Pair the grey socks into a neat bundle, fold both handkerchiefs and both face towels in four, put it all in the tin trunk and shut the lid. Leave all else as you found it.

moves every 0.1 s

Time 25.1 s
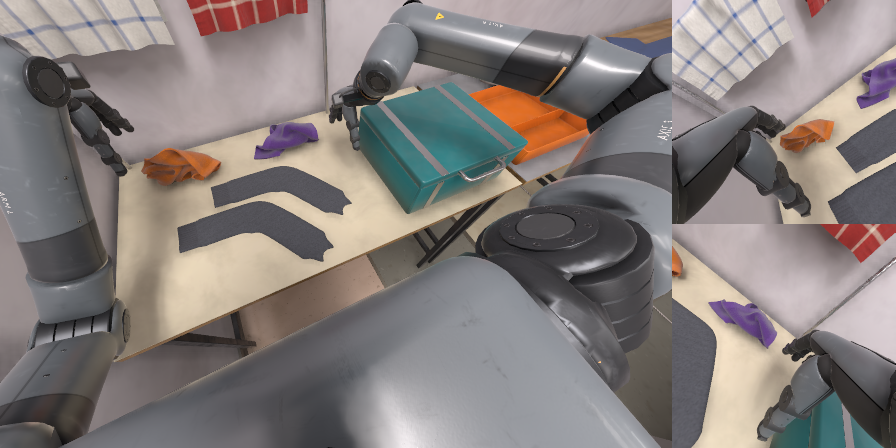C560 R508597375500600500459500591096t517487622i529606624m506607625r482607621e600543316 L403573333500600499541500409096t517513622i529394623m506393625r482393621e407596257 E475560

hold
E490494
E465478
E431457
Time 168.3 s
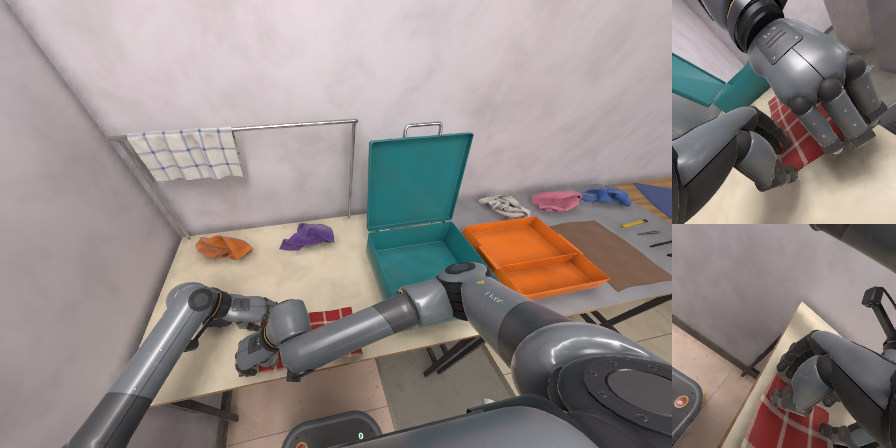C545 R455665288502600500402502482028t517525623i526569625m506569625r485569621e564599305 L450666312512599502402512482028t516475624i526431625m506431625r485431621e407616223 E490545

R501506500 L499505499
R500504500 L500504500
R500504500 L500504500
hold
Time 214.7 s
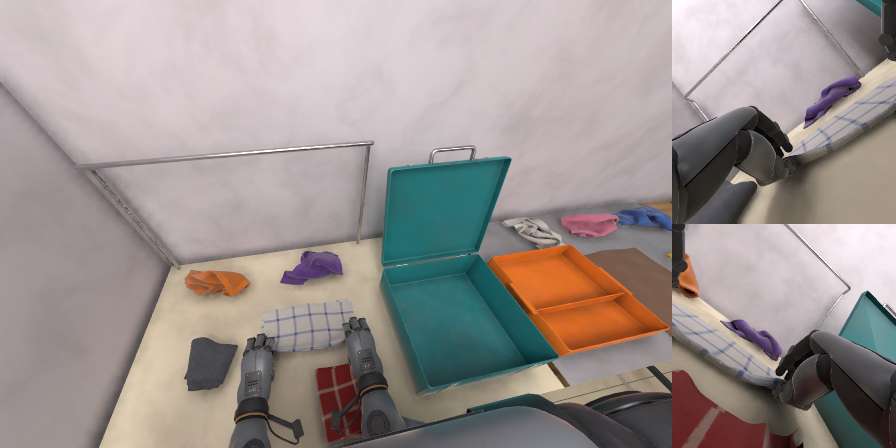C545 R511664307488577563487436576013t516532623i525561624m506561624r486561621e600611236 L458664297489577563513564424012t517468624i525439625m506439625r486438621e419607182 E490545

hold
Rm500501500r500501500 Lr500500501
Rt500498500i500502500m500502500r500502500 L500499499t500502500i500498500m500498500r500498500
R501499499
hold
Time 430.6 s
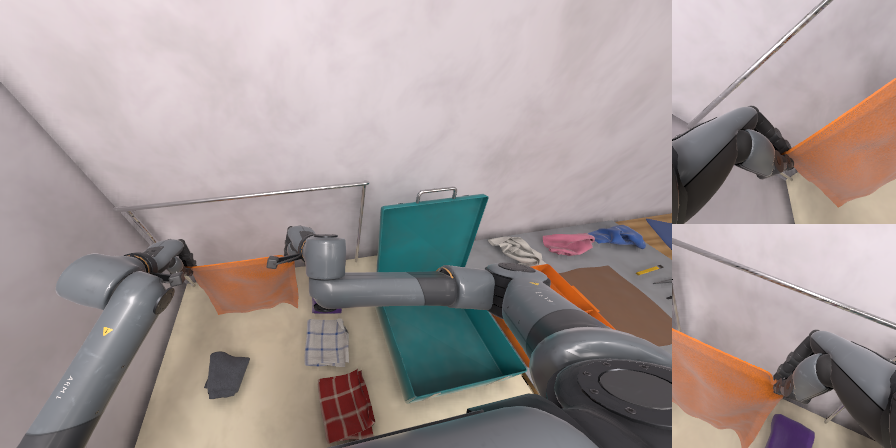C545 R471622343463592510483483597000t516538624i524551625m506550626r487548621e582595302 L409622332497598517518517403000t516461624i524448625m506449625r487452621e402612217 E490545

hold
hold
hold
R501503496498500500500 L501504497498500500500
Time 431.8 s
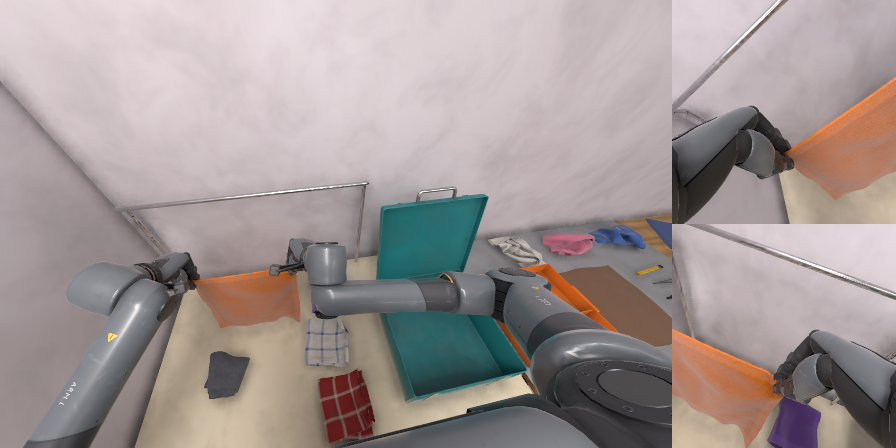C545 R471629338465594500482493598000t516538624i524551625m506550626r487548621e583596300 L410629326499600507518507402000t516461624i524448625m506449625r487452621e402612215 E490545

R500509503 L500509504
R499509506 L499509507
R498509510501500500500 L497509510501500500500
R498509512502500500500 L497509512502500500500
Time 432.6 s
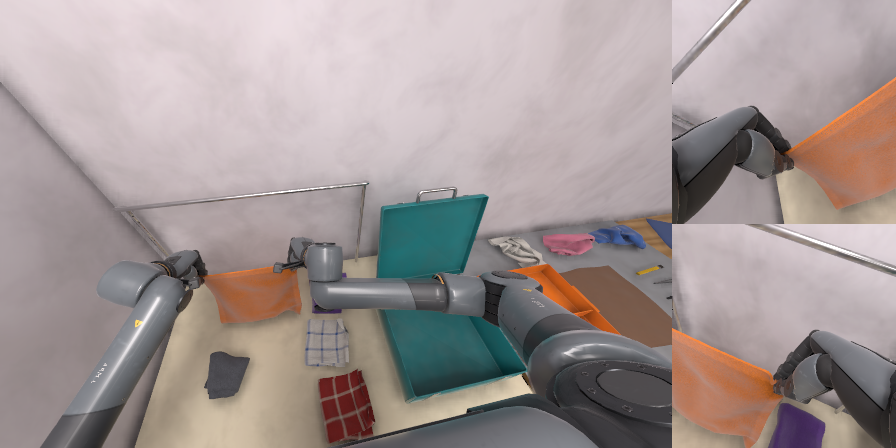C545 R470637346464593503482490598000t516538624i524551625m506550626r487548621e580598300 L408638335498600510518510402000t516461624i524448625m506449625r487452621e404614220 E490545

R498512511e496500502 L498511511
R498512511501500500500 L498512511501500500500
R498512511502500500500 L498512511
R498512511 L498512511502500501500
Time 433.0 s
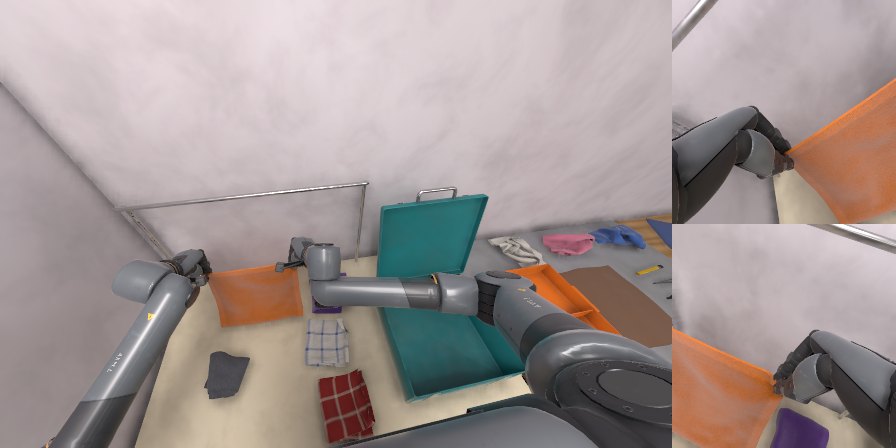C545 R469643351464593505482488598000t516538624i524551625m506550626r487548621e578599300 L407643340498599511518511402000t516461624i524448625m506449625r487452621e405615223 E490545

R499512511501500500500 L498511511
R499511511 L498512511
R498512511501500501500 L498512511502500500500
R498512511502500501500 L498512511
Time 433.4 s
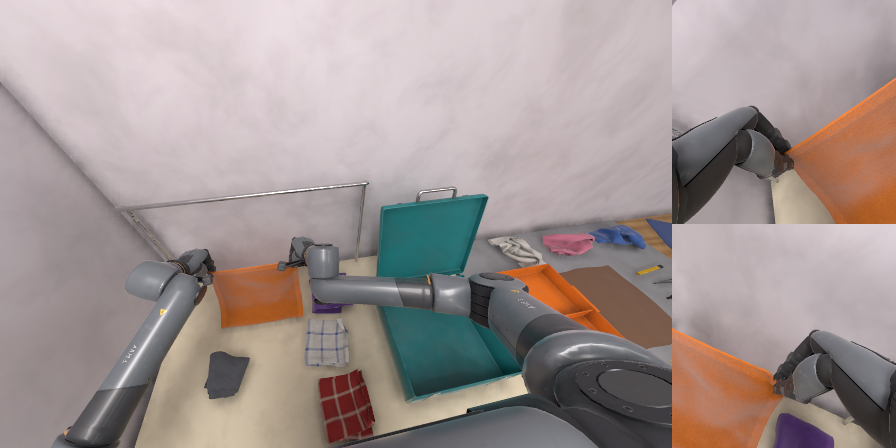C545 R468649356464593506482487597000t516538624i524551625m506550626r487548621e576600300 L406649345498599514518514403000t516461624i524448625m506449625r487452621e406616226 E490545

R498513511 L498512511
R498512511501500500500 L498512512501500500500
R498512512501500500500 L498513511502500500500
R498512512502501500500e492501502 L498512512
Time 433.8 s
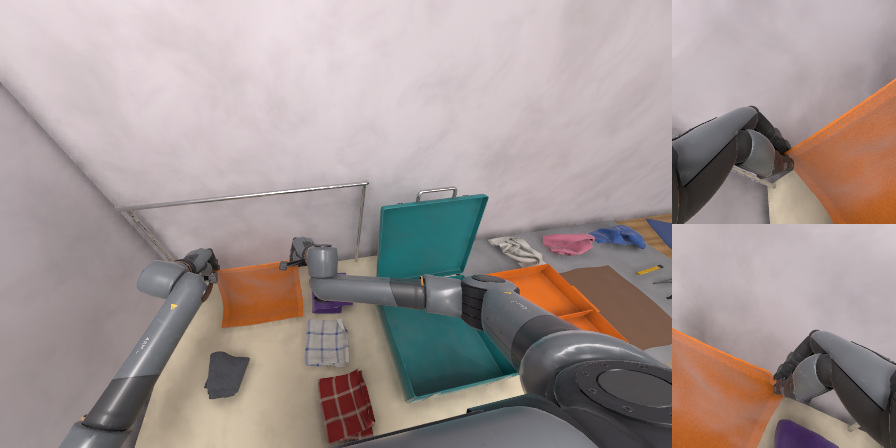C545 R467653361464593507482485597000t516538624i524551625m506550626r487548621e573602300 L406653350498599515518515403000t516461624i524448625m506449625r487452621e408617230 E490545

R498513512 L497512512
R498513512501500501500 L497512511501500501500
R498512510501500501500 L498512510
R500507506501500500500 L500508506501500500500
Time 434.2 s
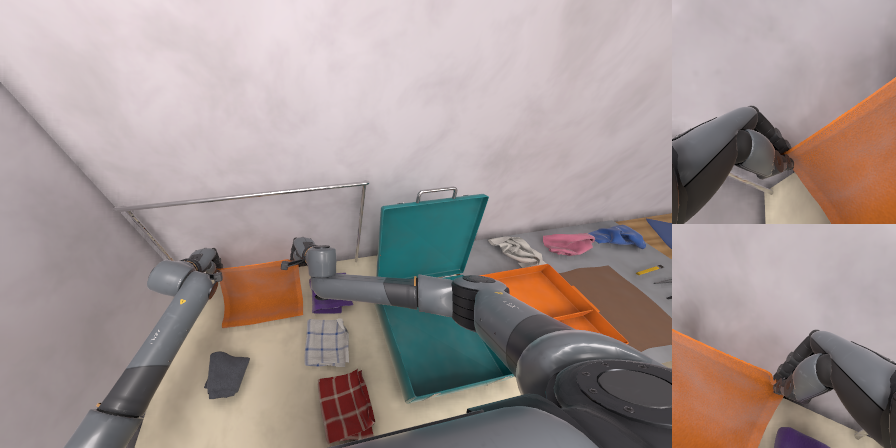C545 R466659366463592509483483597000t516538624i524551625m506550626r487548621e569603300 L405659355497599516518516403000t516461624i524448625m506449625r487452621e410617234 E490545

R500502502 L500502502
hold
hold
hold
hold
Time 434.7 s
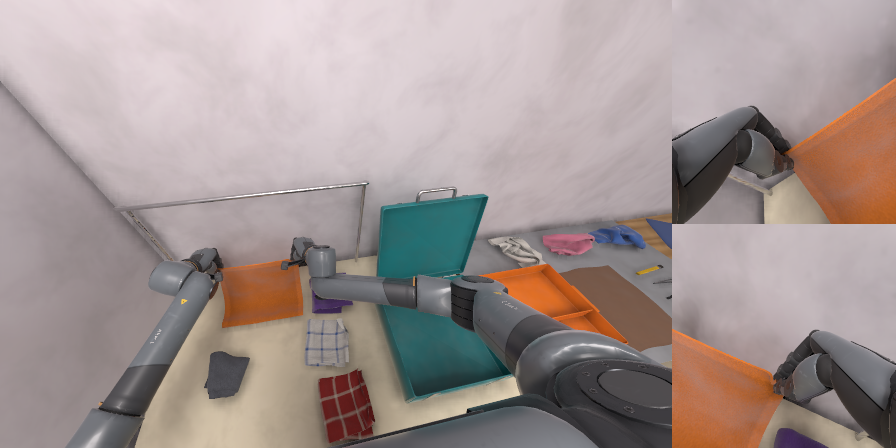C545 R466659366463592510482483597000t516538624i524551625m506550626r487548621e569603300 L405659355497599517518517403000t516461624i524448625m506449625r487452621e410618234 E490545

hold
hold
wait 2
R501505497 L500505497
R501510495 L501510495
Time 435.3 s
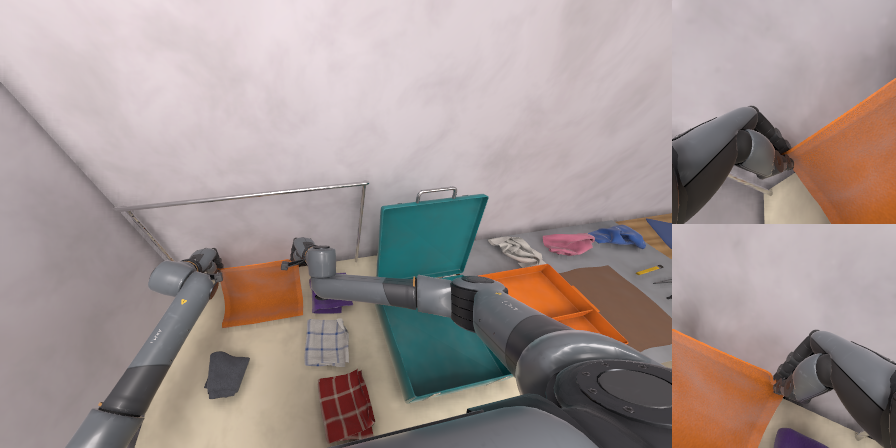C545 R466659366463592510482483597000t516538624i524551625m506550626r487548621e569603300 L405660355497599517518517403000t516461624i524448625m506449625r487452621e410618234 E490545

R501513493 L502513493
R502512492 L502513492
R503511490501500500500 L502511490501500500500
R502509488 L502509487
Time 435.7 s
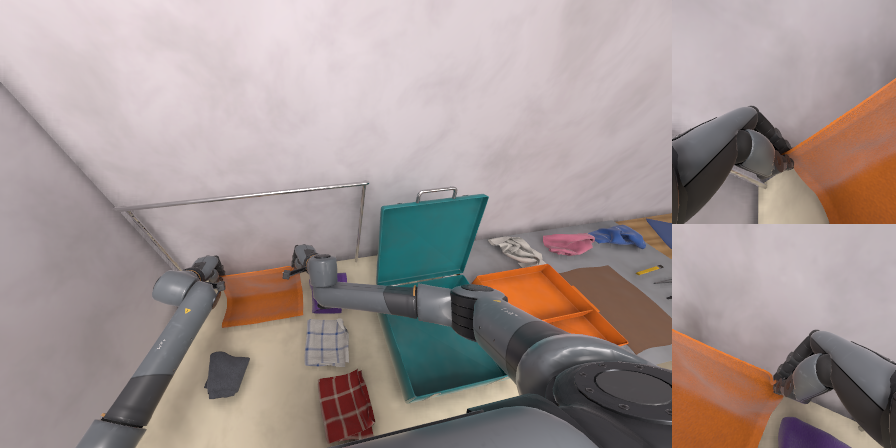C545 R467665362463592510482482597000t516538624i524551625m506550626r487548621e569606296 L405666352497598517518517403000t516461624i524448625m506449625r487452621e412619230 E490545

R502508486501500500500 L502508486502500500500
R503508485502500500500 L502508486
R503509486502500501500e505505491 L502509486502500501500
R503509486 L502509485
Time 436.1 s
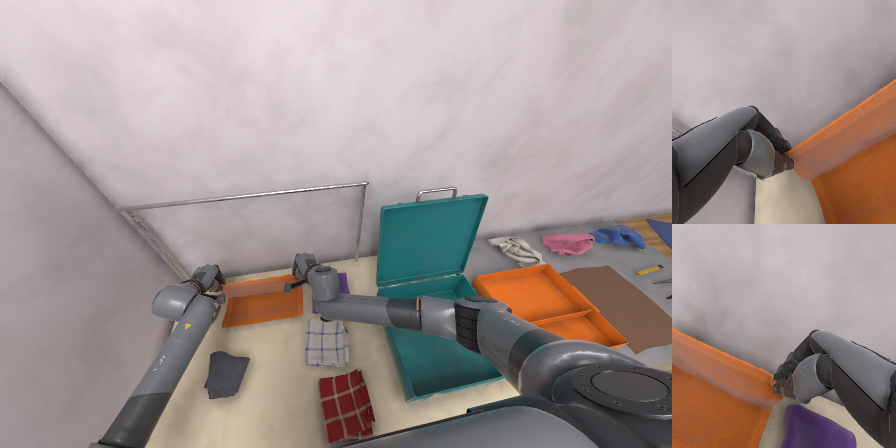C545 R468669357463592512483480596000t516538624i524551625m506550626r487548621e571609292 L406669347497598519518519404000t516461624i524448625m506449625r487452621e414620224 E490545

R503510486501500500500 L502509487501500500500
R503510487502500500500 L502509488502500500500
R502510487 L502510487
R502509487501500500500 L502510487501500500500
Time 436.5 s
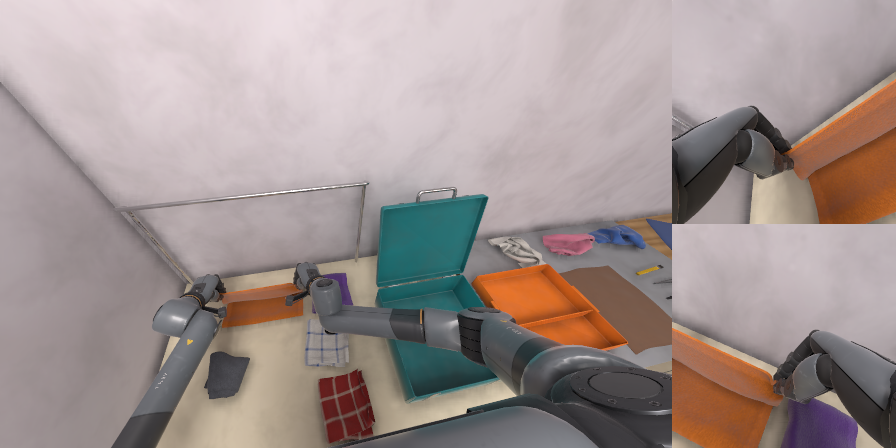C545 R469673351462592514483478596000t516538624i524551625m506550626r487548621e572612288 L407673341496598522518522404000t516461624i524448625m506449625r487452621e417621218 E490545

R502510487502500500500 L501510487501500500500
R503510487 L502511487502500501500
R503511488502500501500 L502511489502500501500
R502512489502500501500e501505492 L501512490502500500500
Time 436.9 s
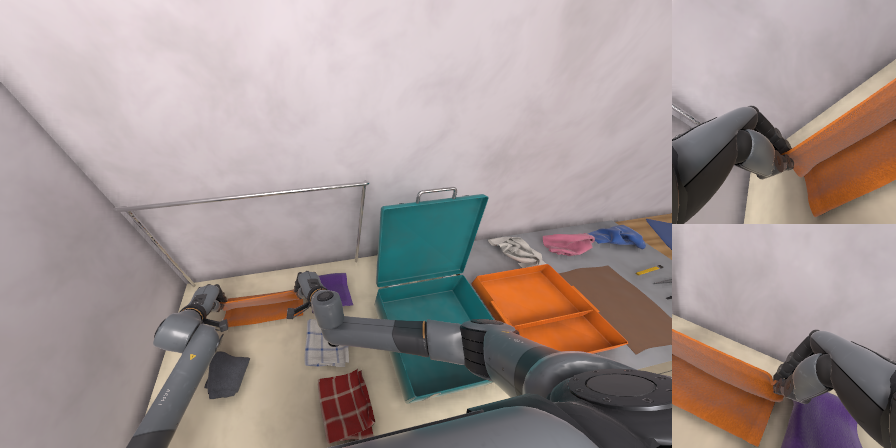C545 R470678345462591517483475595000t516538624i524551625m506550626r487548621e573615283 L408678335496597524517525405000t516461624i524448625m506449625r487452621e420622213 E490545

R502513490502500501500 L501512491502500500500
R502513490502500500500 L501513490502500501500
R502513489502500500500i499488495 L501513490503500501500
R502512489502500500500 L501513490
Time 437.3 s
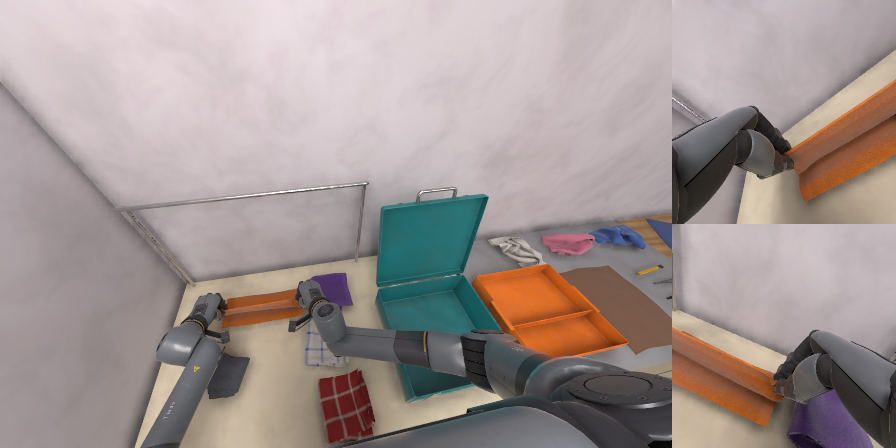C545 R470682341462590519483473595000t516538624i524551625m506550626r487548621e572617279 L408682331495596527517527405000t516461624i524448625m506449625r487452621e425622209 E490545

R503513490502500500500 L501513491502500500500
R502514491503500501500 L501515491502500500500
R502516491 L500516492503500501500
R502514492502500500500 L500514493
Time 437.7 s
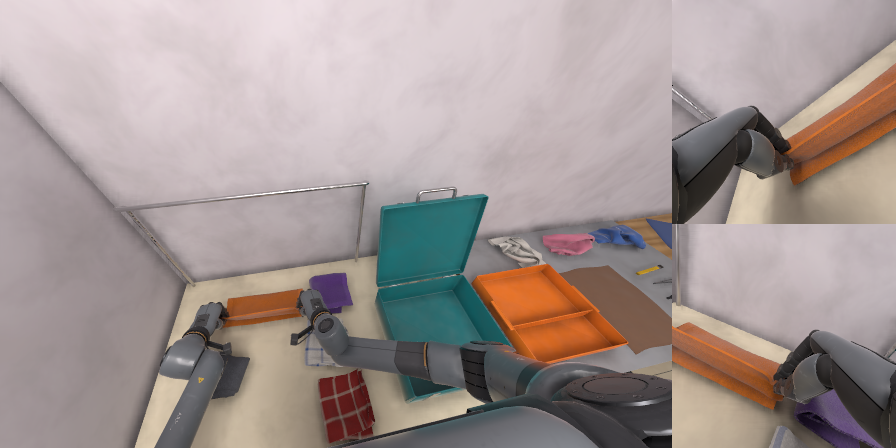C545 R471689337461589523483469594000t516538624i524551625m506551626r487548621e571619275 L409689327495595531517531407000t516461624i524448625m506449625r487452621e430623208 E490545

R501509495 L501509495501500500500
hold
hold
hold
hold
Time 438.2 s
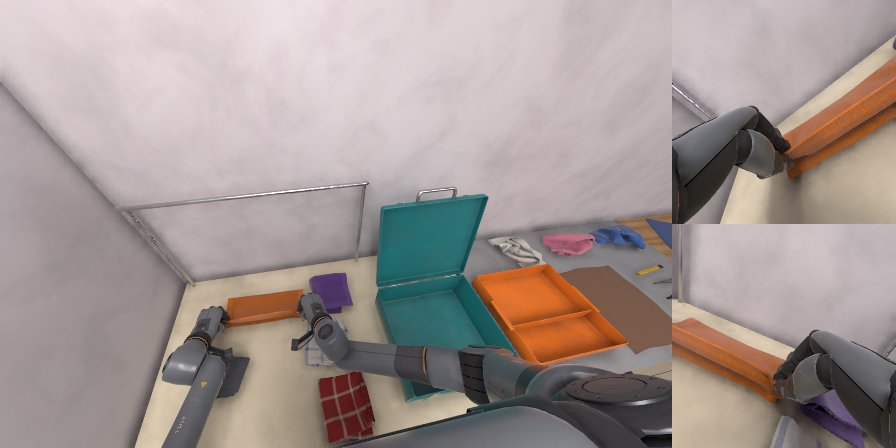C545 R471691336461589524483468593000t517538624i524551625m506551626r487548621e571620274 L409692326495595532517532407000t516461624i524448625m506449625r487452621e432623207 E490545

R500493504499500500500e503497506 L499493504499500500500
R499487507 L498487507498500500500
R499485509498500500500 L498484509498500500500
R499485509497500499500 L499484508498500499500
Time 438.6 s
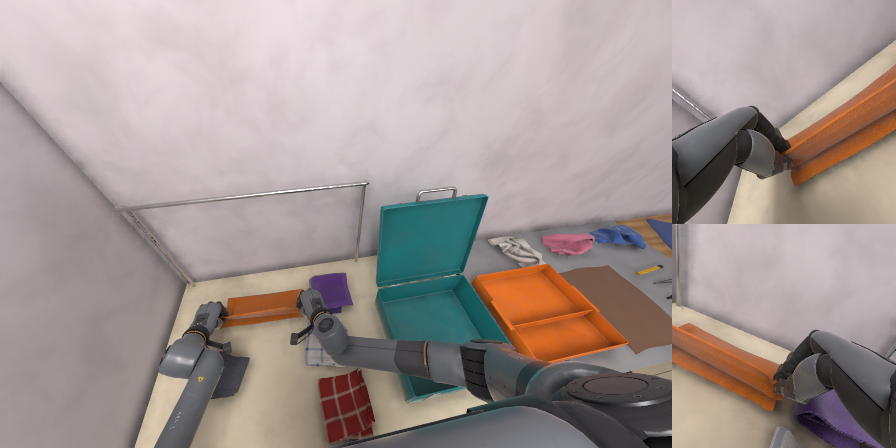C545 R471687338461589522483470594000t517538624i524551625m506551626r487548621e572619277 L408687328495595530517530406000t516461624i524448625m506449625r487453621e428623208 E490545

R499484509 L499484508498500499500
R498484509498500500500 L499485508498500500500
R498486509498500500500 L498486508498501500500
R499487510498500499500 L498487509498501499500
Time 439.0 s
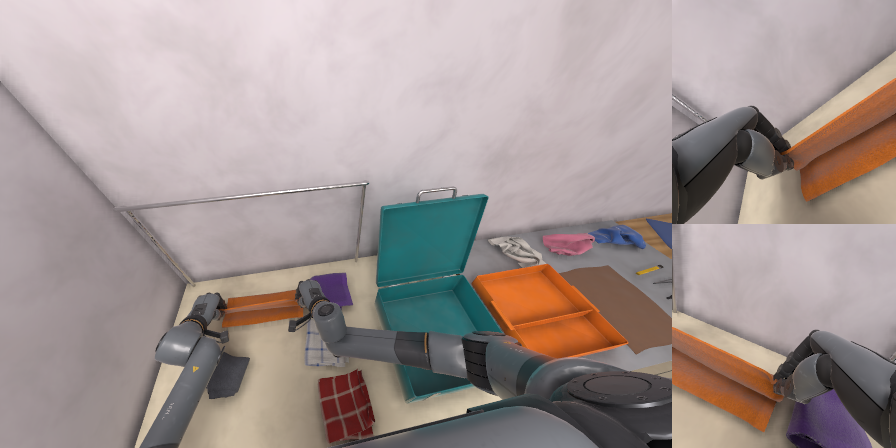C545 R470681342461590519483473595000t516538624i524551625m506551626r487548621e573617280 L408681332495596527517527405000t516461624i524448625m506449625r487453621e423622210 E490545

R499488510 L498488510498500499500
R498489510498500500500e501493511 L498488509
R498489510 L499488509499500500500
R499488509499500499500 L499488509498500500500
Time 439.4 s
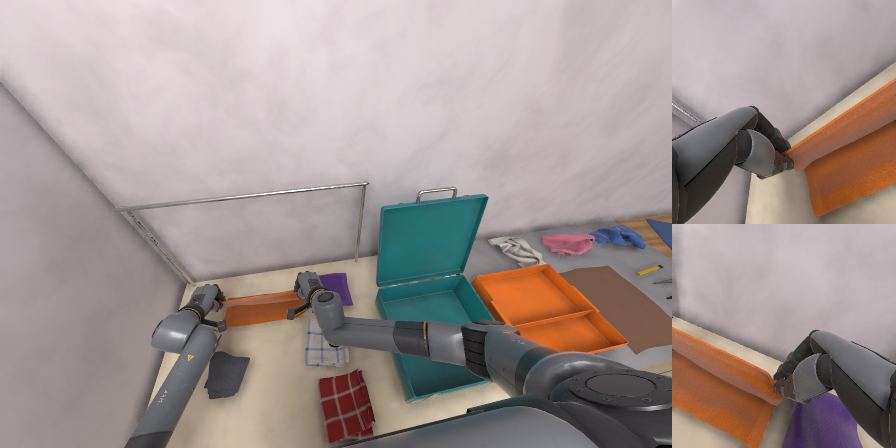C545 R470676346462591516483476595000t516538624i524551625m506551626r487548621e573615284 L407676336496597524518525405000t516461624i524448625m506449625r487453621e419621213 E490545

R499487510498500499500 L498488509498500500500e487496509
R498488510 L498488509498500500500e487496509
R497488512499500500500 L497488511e490497511
R498488514498500500500 L498488514499500499500e492498514
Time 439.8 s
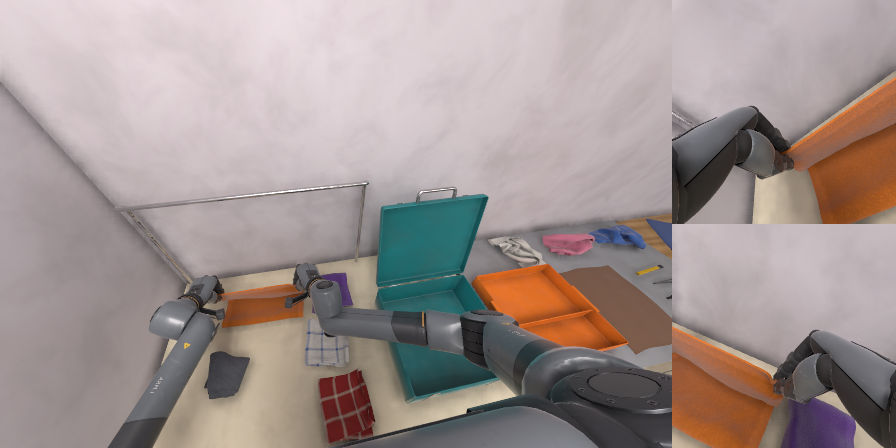C545 R469671350462591514483478596000t516538624i524551625m506551626r487548621e573612288 L406671340496598522518522404000t516461624i524448625m506449625r487453621e415620218 E490545

R498488516 L497488515498500499500e492498516
R498489516499500499500 L497488515
R497488516499500499500 L497488516499500500500
R497488516498500500500 L497489515499500500500
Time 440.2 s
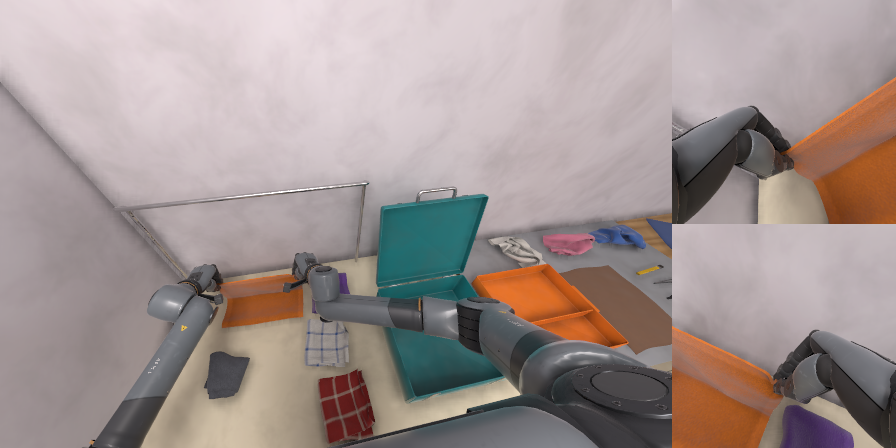C545 R468666357463592512483480596000t516538624i524551625m506551626r487548621e571609293 L405666346497598520518520404000t516461624i524448625m506449625r487452621e412619224 E490545

R498491515498500500500 L497491514498500500500
R498495514 L498494513
R498497513499500499500 L498496513499500500500
R498498512e495493509 L498498512
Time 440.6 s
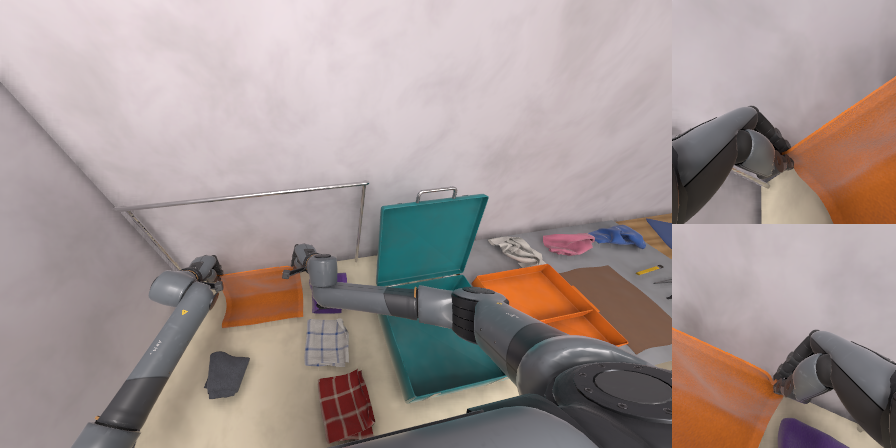C545 R467663363463592510483482597000t516538624i524551625m506551626r487548621e569606297 L404663352497598518518518403000t516461624i524448625m506449625r487452621e410618231 E490545

R499503506 L498503507
R500509501500500500500 L500509501
R500511498 L500512497
R501511497 L501511496
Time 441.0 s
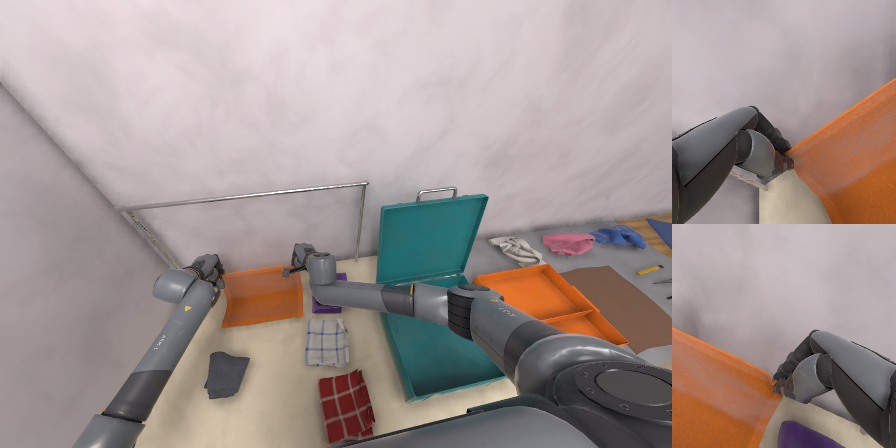C545 R466666365463593510482483597000t516538624i524551625m506551626r487548621e567606297 L404666354497598517518518403000t516461624i524448625m506449625r487452621e411618233 E490545

R502510493501500500500 L501510493
R503509489502500500500 L502509490501500500500
R502508487502500501500 L503508487502500500500
R503508487502500501500 L502508486503500500500
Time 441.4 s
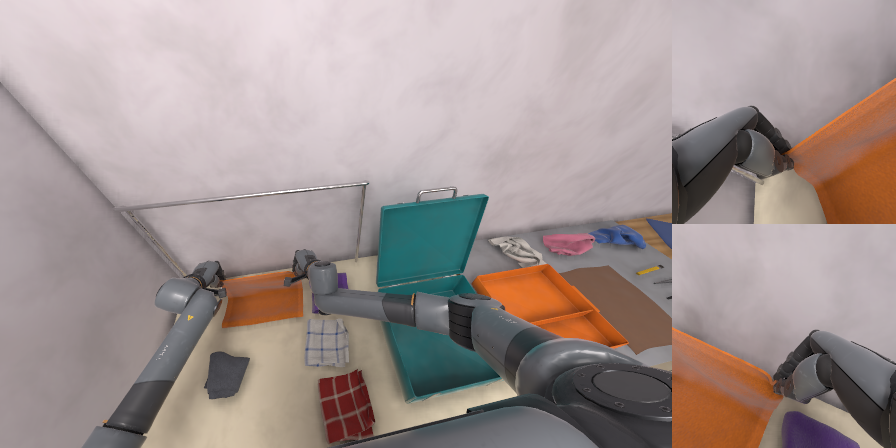C545 R467670361463592512483481597000t516538624i524551625m506551626r487548621e568609293 L405670350497598519518519403000t516461624i524448625m506449625r487453621e413619228 E490545

R503508487502500500500 L502508487503500501500
R503509487503500500500 L502508487502501501500
R502510487e503506490 L502510487502501500500
R502511486502500501500e503505491 L502510487502500500500
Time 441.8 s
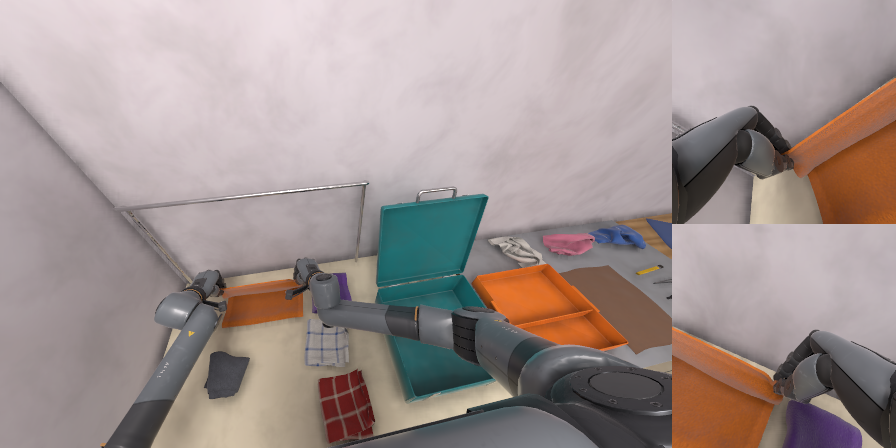C545 R468673356463592515483477596000t516538624i524551625m506551626r487548621e569613289 L405673345496597522517522404000t516461624i524448625m506449625r487452621e415620222 E490545

R503510486502500501500 L502510486502500500500
R503510486502500500500 L502510486503500501500
R503510486502500500500 L502510486
R503510486503500500500 L503511487502500500500
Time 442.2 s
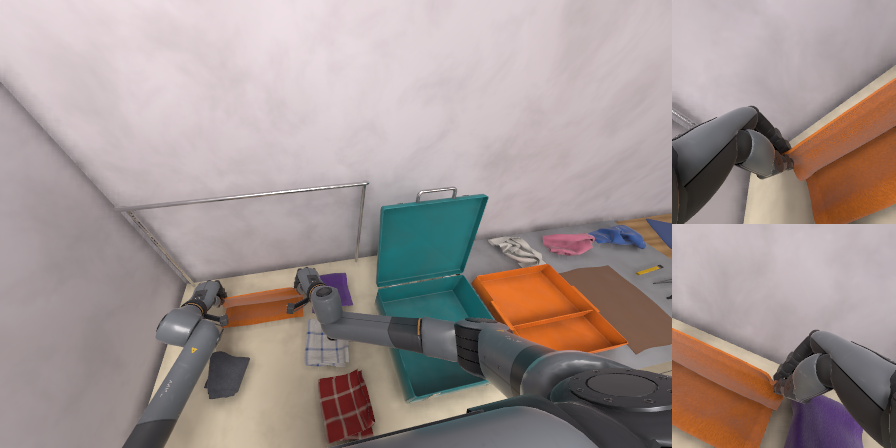C545 R469678350462591518483474595000t516538624i524551625m506551626r487548621e570615284 L407678339496597526517526405000t516461624i524448625m506449625r487452621e419622216 E490545

R503511487 L502511488502500500500
R502511488502500501500 L502512489502500501500
R502512488 L501511489502500501500
R503512489501500500500 L502512489
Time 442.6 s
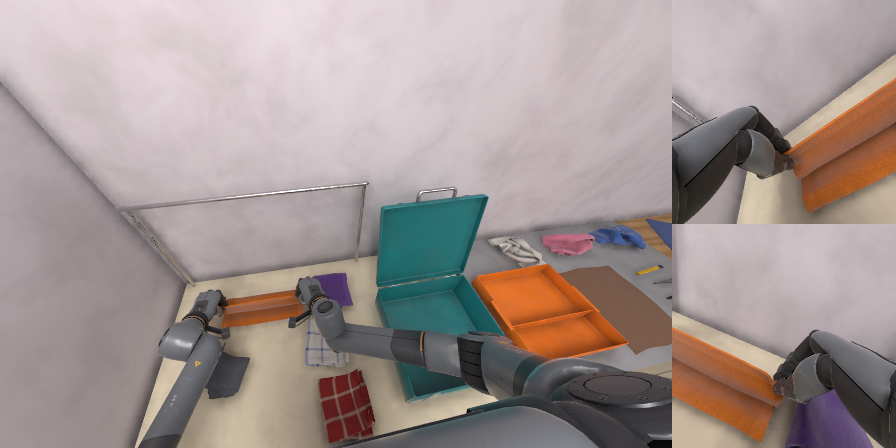C545 R470683344461590521483471594000t517538624i524551625m506551626r487548621e571618279 L408683334495596529517529406000t516461624i524448625m506449625r487452621e424623212 E490545

R502511489501500500500 L502512489501500500500
R502511488502500500500 L502512489502500500500
R502511489502500500500 L501511490502500500500
R502511490502500501500 L501510491502500501500
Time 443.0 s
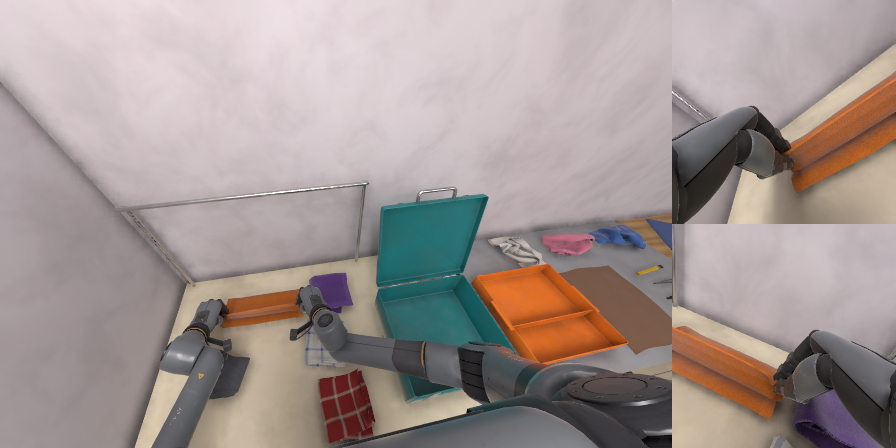C545 R471688339461589523483469593000t516538624i524551625m506551626r487548621e570620275 L408688330495595531517531407000t516461624i524448625m506449625r487452621e428623209 E490545

R503511491502500501500e500501497 L501511491502500501500
R503510492502500500500 L502510492502500500500
R502506495 L501506495
hold
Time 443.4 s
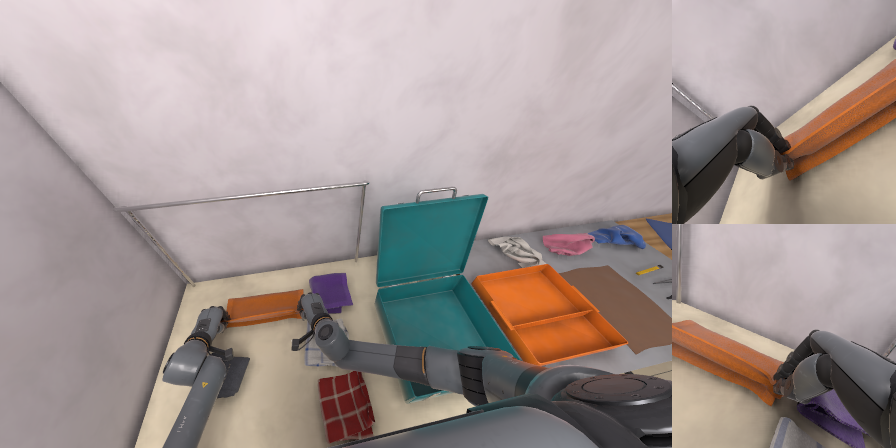C545 R471692336461588525484466593000t517538624i524551625m506551626r487548621e570620274 L409692327494594533517534407000t516461624i524448625m506449625r487453621e432624208 E490545

hold
hold
R499501498502502495500 L500502499501500500500
R499502496504504490500 L501503497
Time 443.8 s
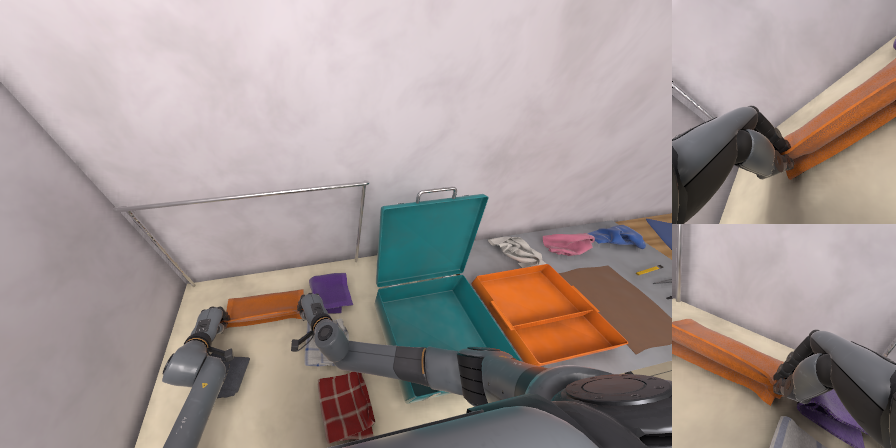C545 R471692336463589527484466592000t517538624i524551625m506551626r487548621e569621273 L409692326495594534517534408000t516461624i524448625m506449625r487452621e432624207 E490545

R499503494504505487500 L501504495502500501500
R499503494504505487500 L500503495
R499503495503505487500 L500504496
R499503496503505488500 L500503497501500500500m500506497
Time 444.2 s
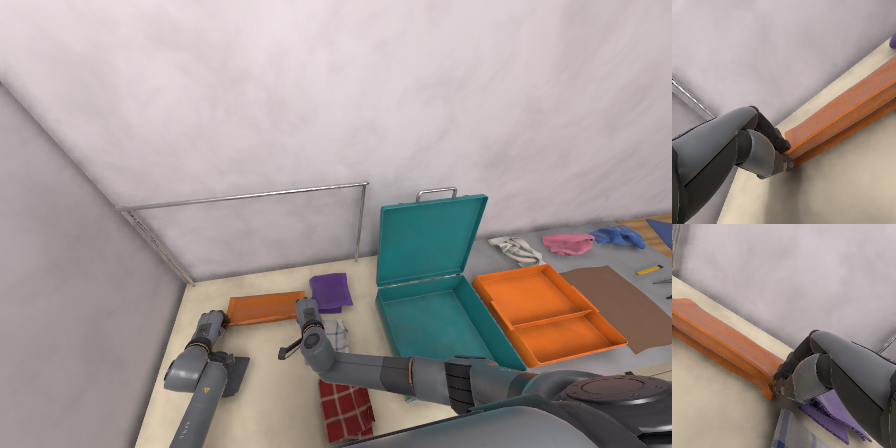C545 R471693334482592534484463592000t516538624i524551625m506551626r487548621e563623270 L409694325494593536517536408000t516461624i524448625m506449625r487452621e435624207 E490545

R499502497500503491500t502515494i499492497m500495496r500503500 L500501497500500500500t503483494i499510496m500503498r500497500
R500501497498501494500t501508497i500497498m500499497r500504500 L500499498497500500500t502492497i500502498m500500499r500495500
R501500498496501496500t500497499i501507499m500507498r499506499 L500498498495500499500t501504499i501494499m500493500r499490500
R501499499496501497500t501501500i500503500m500503499r500505500 L500498498495500499500t501500500i500499499m500498500r500495500
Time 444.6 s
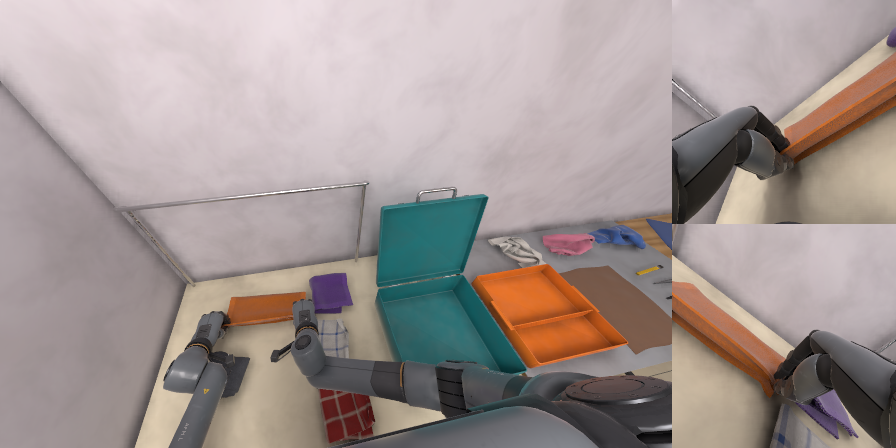C545 R471694333493594532483467593000t516538624i524554625m506554625r487551621e559624269 L410694324494594532517533407000t517461624i524445625m506446624r487447621e433623206 E490545

R500499499496501497500t501496500i501507499m500507499r499508500 L500499498496500499500t500506500i501494499m500493500r499492500
R499499498496501497500m500504500 L500499499496500499500t500504500i500496499m500497500r500496500
R499498498495500497500t500491500i501510499m500508500r499509500 L501499499495500499500t500509499i501490499m500492500r499492500
R500497498495500497500t500490500i501514499m500509500r499509500 L501497499495500499500t500510500i501491500m500491500r499491500
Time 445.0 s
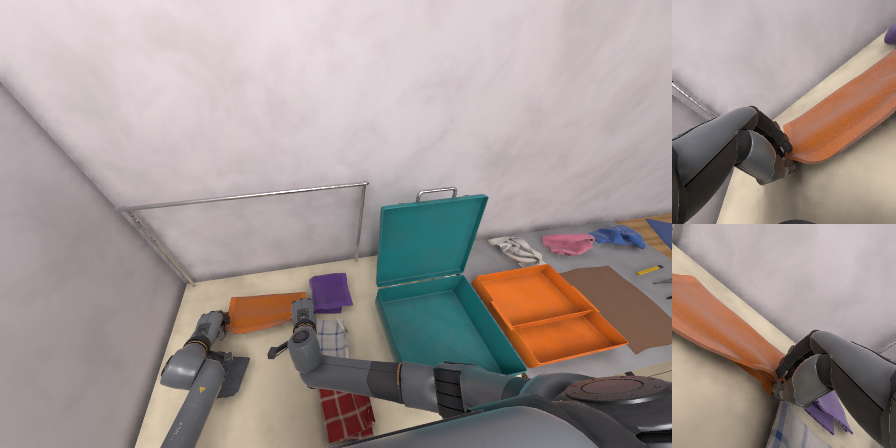C545 R472694332497596527483473595009t517535624i525560624m506559624r486559621e558624268 L409694323495596527517528405009t517466624i525440624m506441624r486441621e429622205 E490545

R500493499495500499500i501508500r499508500 L500492499495500499500t500507500i501493501
R500488499495500500500i500502501 L501488499494500499500e478493498
R501486500494500500500 L501485499494500499500e477492498
R501486500493500500500 L501485498494500498500e481493499
